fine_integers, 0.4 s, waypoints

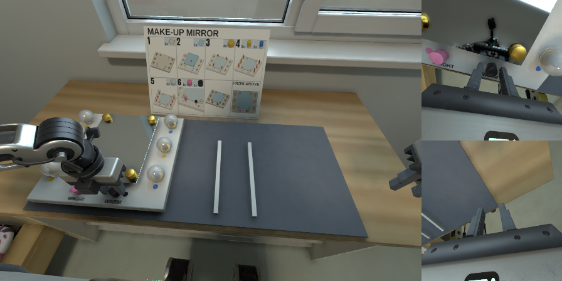R 301 -384 156, 0 0 -100, -30 -95 0, 30. L 286 274 56, 0 0 -100, 6 -100 0, 34. Base. Head 5 52. Camera 115 6 508, 61 5 -79, 8 -100 0
30078,-38443,15591,31054,-4714,-2,3025,28576,27440,5627,-31394,-965,13,3374,0,0,0,790,9068

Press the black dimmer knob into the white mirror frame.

30092,-38432,15556,31051,-4713,-10,3025,28583,27535,8926,-31385,-978,74,3375,3,-1,2,788,9068
